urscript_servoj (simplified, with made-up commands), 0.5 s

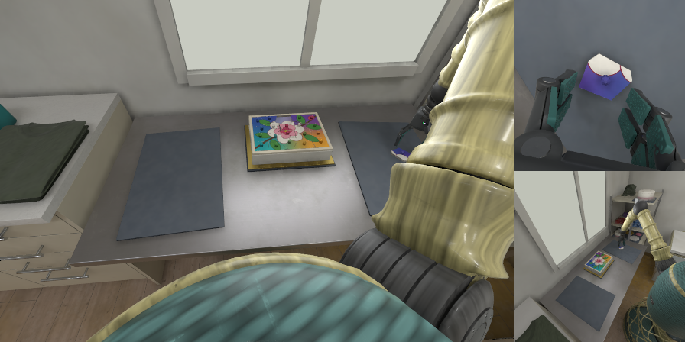R joints 151 42 -59 96 11 -35 -6, 342 -889 838, 0 0 -100, 94 34 -1, 67. Torso joints 586. Base. Head -32 50. Camera 116 -43 1430, 55 -33 -77, -52 -85 0
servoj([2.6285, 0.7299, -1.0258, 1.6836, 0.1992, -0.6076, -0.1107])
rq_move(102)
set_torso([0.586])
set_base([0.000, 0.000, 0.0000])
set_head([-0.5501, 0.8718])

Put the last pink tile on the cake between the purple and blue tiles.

servoj([2.6121, 0.7430, -1.0062, 1.7037, 0.2015, -0.5597, -0.1091])
rq_move(186)
